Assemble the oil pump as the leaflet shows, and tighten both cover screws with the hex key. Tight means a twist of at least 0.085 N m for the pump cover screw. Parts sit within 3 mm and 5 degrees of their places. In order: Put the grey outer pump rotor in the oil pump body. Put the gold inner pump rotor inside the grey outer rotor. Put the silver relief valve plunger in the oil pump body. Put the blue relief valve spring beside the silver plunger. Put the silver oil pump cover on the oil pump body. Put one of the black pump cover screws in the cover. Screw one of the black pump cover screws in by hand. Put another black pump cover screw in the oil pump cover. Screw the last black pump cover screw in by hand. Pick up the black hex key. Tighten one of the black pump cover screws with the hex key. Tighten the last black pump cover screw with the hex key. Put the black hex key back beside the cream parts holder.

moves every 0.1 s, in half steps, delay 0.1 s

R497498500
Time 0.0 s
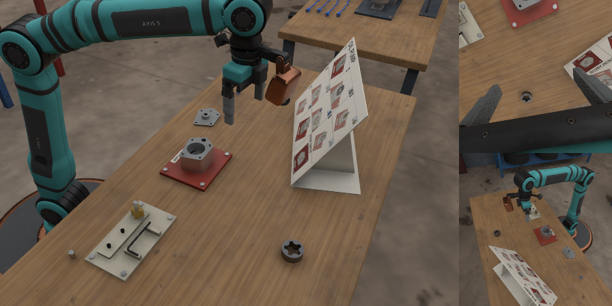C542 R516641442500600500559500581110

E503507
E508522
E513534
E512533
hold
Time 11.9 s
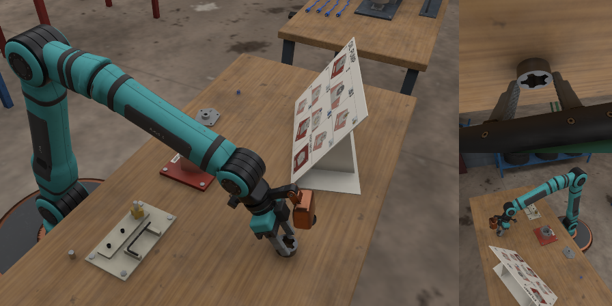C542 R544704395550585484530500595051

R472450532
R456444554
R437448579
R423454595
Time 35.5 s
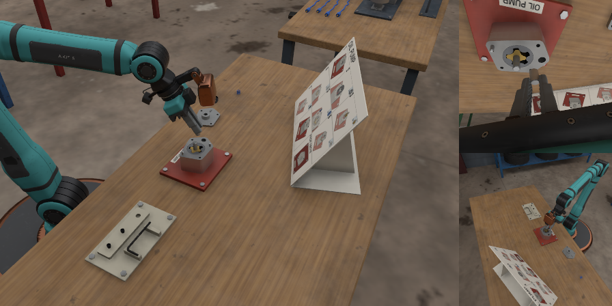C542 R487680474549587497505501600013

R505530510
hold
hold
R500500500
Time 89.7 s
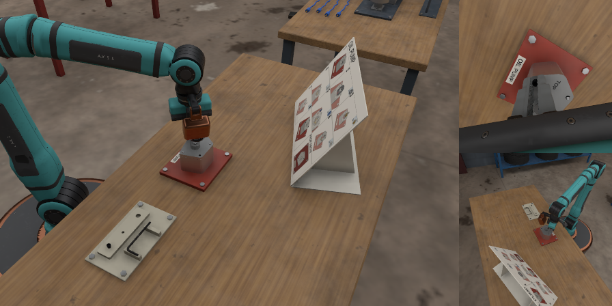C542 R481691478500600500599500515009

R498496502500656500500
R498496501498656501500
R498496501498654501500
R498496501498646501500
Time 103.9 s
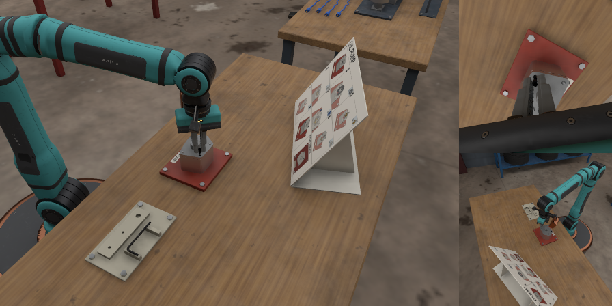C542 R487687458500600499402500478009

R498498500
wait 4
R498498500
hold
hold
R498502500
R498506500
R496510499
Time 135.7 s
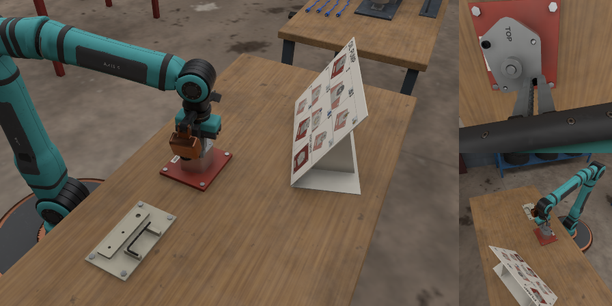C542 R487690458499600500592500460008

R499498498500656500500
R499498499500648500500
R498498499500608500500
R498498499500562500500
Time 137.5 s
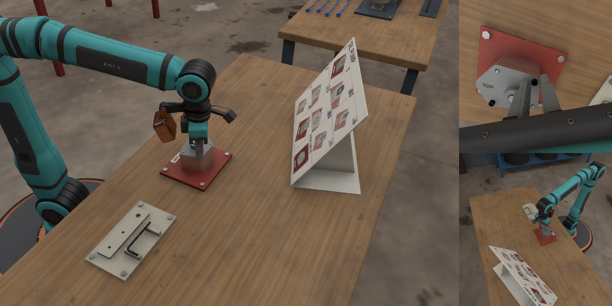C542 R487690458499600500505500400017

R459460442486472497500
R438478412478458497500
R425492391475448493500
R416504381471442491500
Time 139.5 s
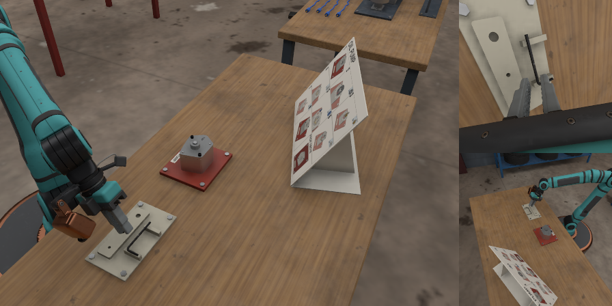C542 R447697398544587477577450460017

hold
hold
hold
R499498503
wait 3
R500500500
R505512497
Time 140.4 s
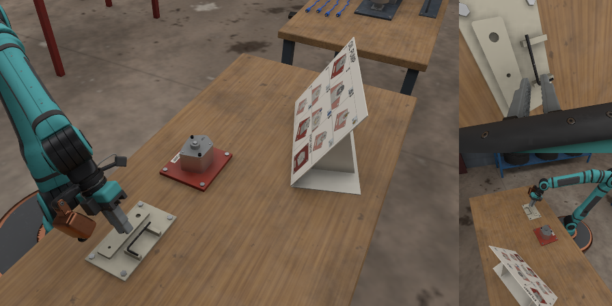C542 R448697398544587477577450460017

R512526493
R518534491
R518534491
R516530492499500498500
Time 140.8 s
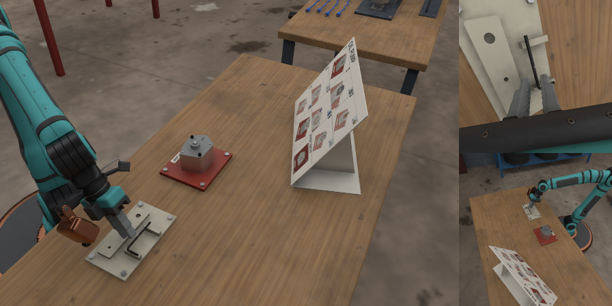C542 R450701396544587477577450460017

R511526494
R508518498
hold
hold
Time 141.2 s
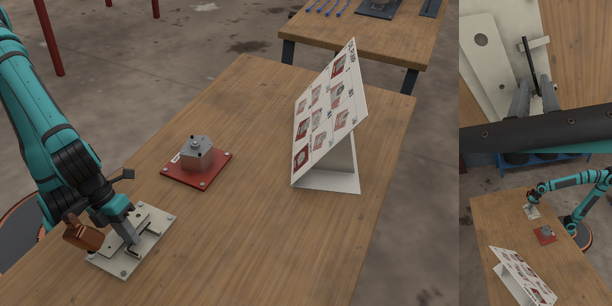C542 R451705395544587476577450460017

hold
hold
R498498501500500500483
hold
hold
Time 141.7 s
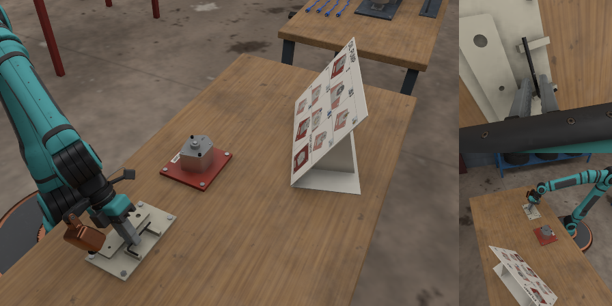C542 R452705395544586476576450460005

hold
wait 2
R499480503501498502500
R500462504502494504500
R500452513505480509500
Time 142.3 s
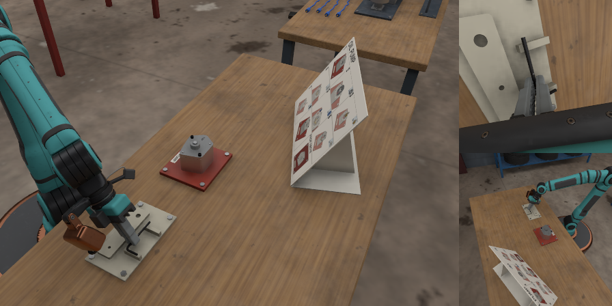C542 R452704396544587477577450460005

R500454522507464517500
R502464532508448525500
R501474539509440531500
R501482540508434535500
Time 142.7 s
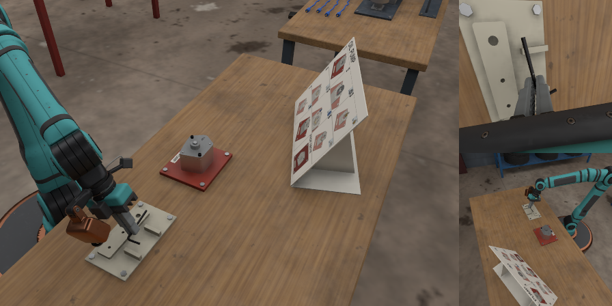C542 R452698399539591487587459474005

R498486540506430538500
R498488539502428538500
R497486540499428538500
R499486538493428538500
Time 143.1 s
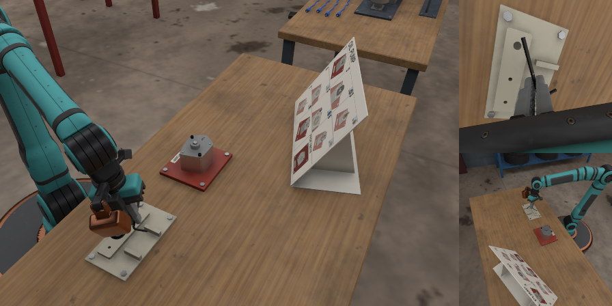C542 R452696404525597500597475503005

R499486540489428537500
R501484539486428536500
R503484541484428535500
R505484542481428533500
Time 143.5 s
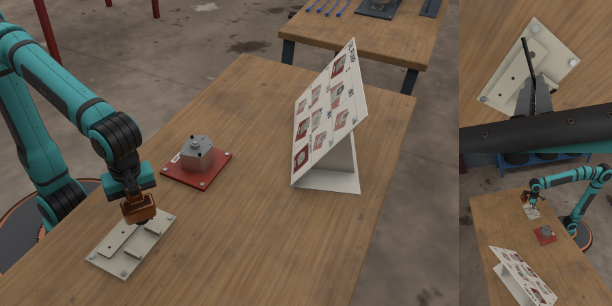C542 R452694410504600501591496541005

R508482542479428529500
R510482544474428526500
R513480546472428523500
R515480549470428520500
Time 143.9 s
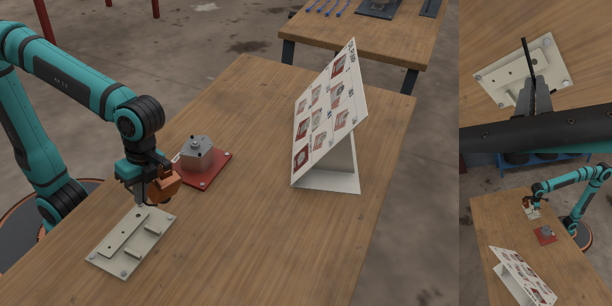C542 R454691417488598485564519575005

R518478549471428518500
R521478553468428513500
R523478556467426510500
R527478560466426506500
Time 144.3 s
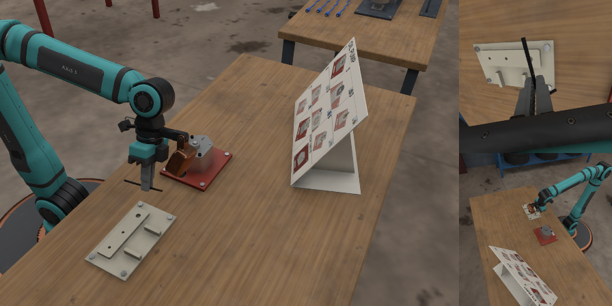C542 R457688425489593464528538588005

R529476563466426503500
R533476566467426499500
R536474570468426496500
R537474576468426493500
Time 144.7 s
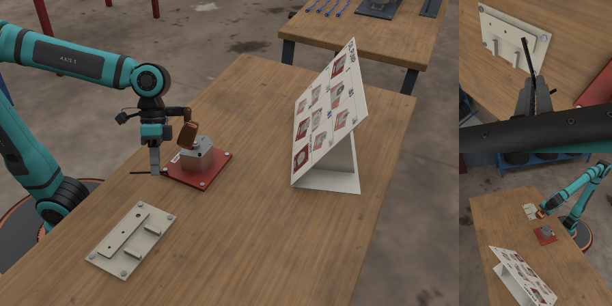C542 R462685435505584446492554584005

R539472578467426489500
R539472582469426484500
R542472583471426481500
R541472586475426479500
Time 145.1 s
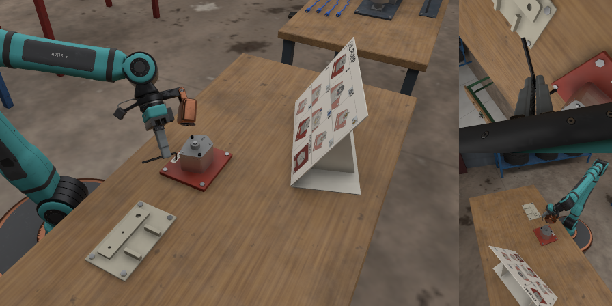C542 R468681447532573439466569564005

R541474588476426478500
R540476587478428476500
R536482585482432475500
R533490578486438475500
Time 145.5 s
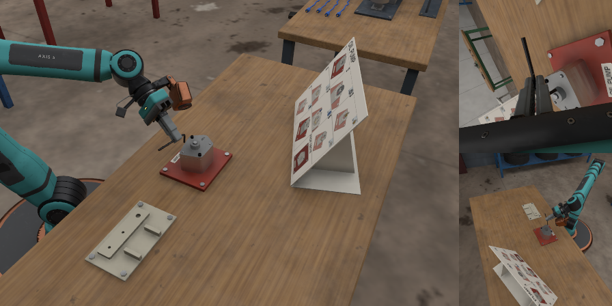C542 R475677460562559449454581537005

R527502570489446478500
R519518549492460484500
R511530530497476490500
R505526515500488496500
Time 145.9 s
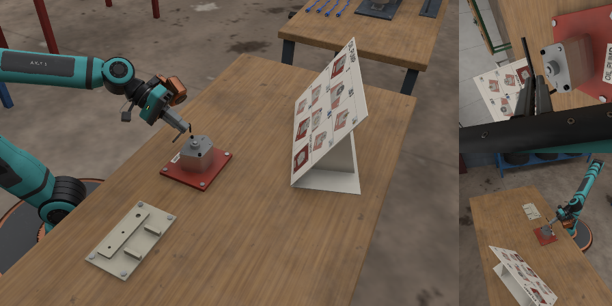C542 R479678470580549465455587519005

R502516506
hold
hold
hold
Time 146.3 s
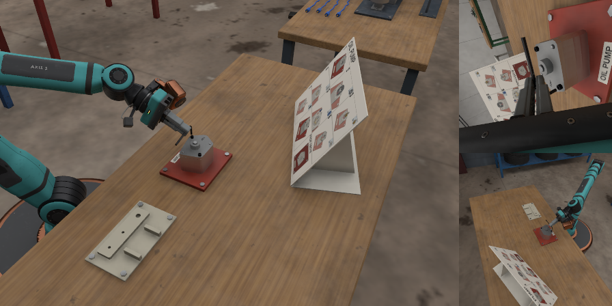C542 R479681471582548468456588518005

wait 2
R501502502498500501500
R501504502498502501500
R501506502
R501506502
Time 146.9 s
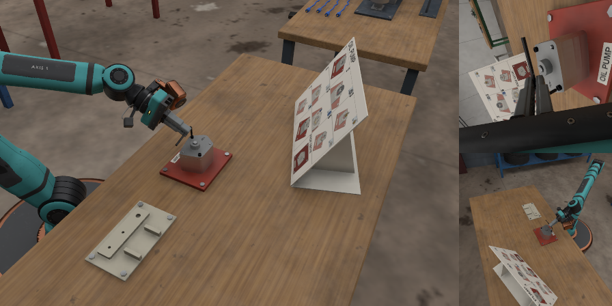C542 R479681471581548467455588518005

R500506500
R498506501
R498504501
hold
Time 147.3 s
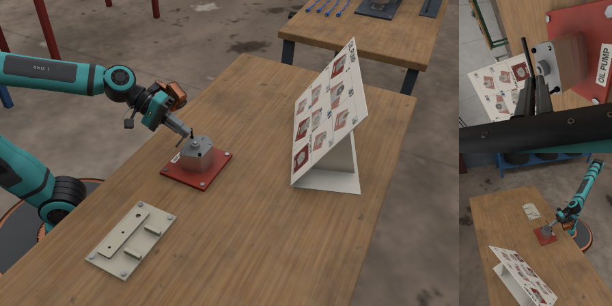C542 R479682471581548467455588518005

hold
hold
R497502503500510500500
R494502502500520500500
R493502503498532501500
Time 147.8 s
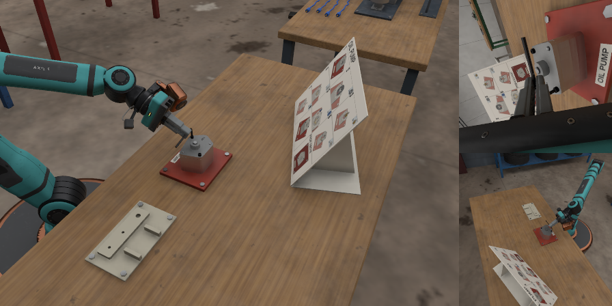C542 R479683471581548466456588518005

R491500504500538500500
R491500504501542502500
R490500506500544500500
R490500506500544500500
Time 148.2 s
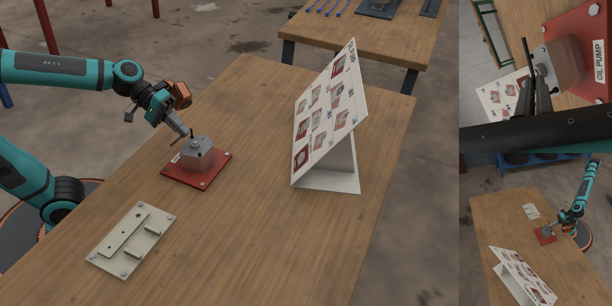C542 R478683471572548450460588527005

R490500507500544500500
R491500508500544500500
R491500508500544500500
R492500509500546500500
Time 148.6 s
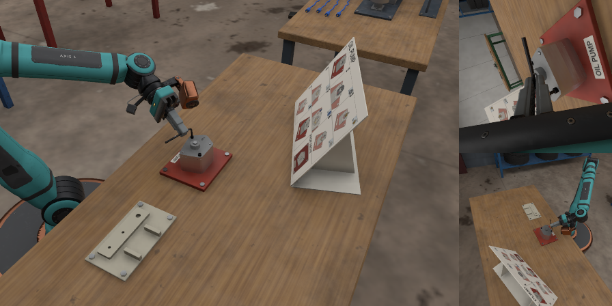C542 R477683472560548436467588535005

R492500509502546501500
R492500511502546501500
R492500512502544501500
R494500510500540500500
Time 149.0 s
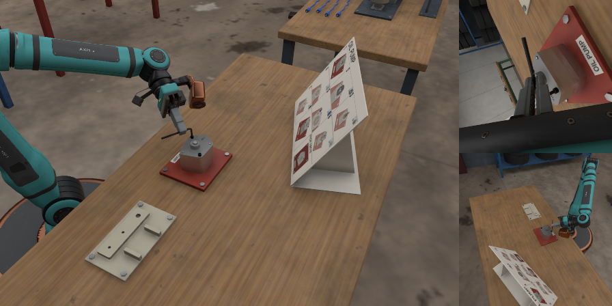C542 R475683473539548421477588542005

R496500509501536498500
R496500509501532498500
R496500509503530499500
R498500508502528501500
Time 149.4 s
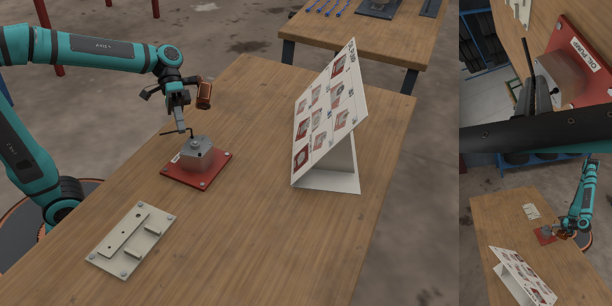C542 R474683475523547415486588545005

R498500508502526501500
R498500508500526500500
R498500508500524498500
R499500508500524498500
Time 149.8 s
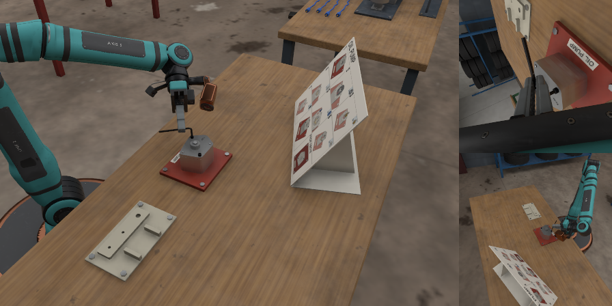C542 R474683475511547413493588547005

R499500508502522498500
hold
hold
hold
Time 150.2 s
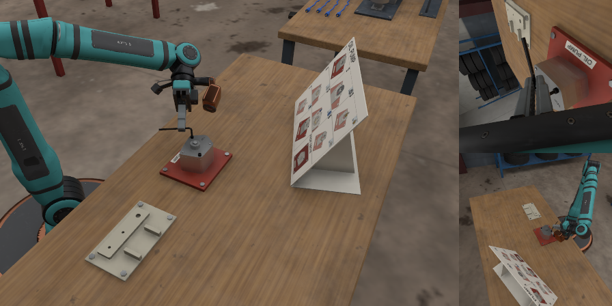C542 R474683476501547412498588547005

hold
R500500500502494500500
R500498498502490502500
R500488498502486502500
R502476494502486502500
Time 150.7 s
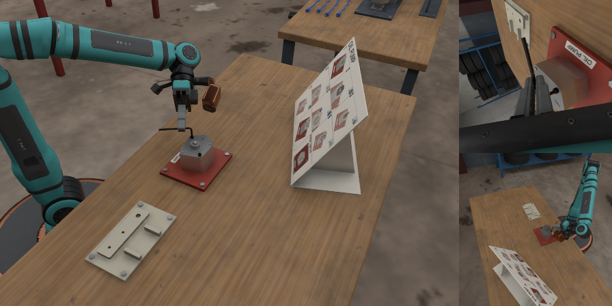C542 R474683476503548412497588548005

R507462485500478502500
R514456469500466500500
R519462452500450500500
R524470439500436498500
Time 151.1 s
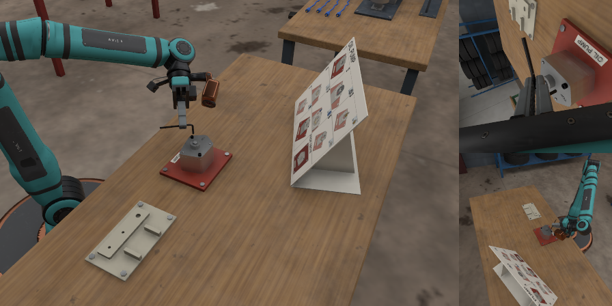C542 R476678473513548413489588547005

R529480431501426498500
R532486428501420498500
R531492428500420500500
R529496436500420500500
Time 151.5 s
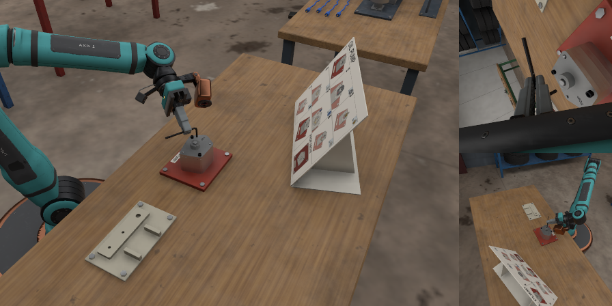C542 R481675463544549424473587541005

R525506444500428500500
R520514453500436497500
R512526465500454497500
R507534480500472497500
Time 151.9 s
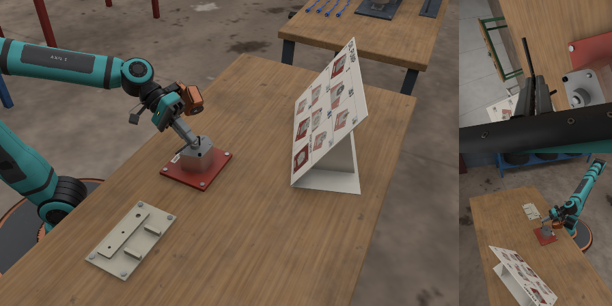C542 R485676454568549446459587528005

R502528492
hold
hold
hold
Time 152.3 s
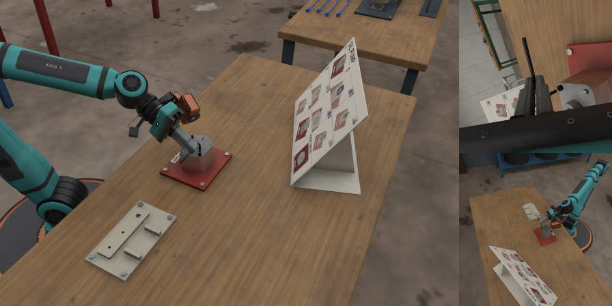C542 R485681452573548452458587524005

hold
R497502499497500499500
R497504499
R497506499
R498506501
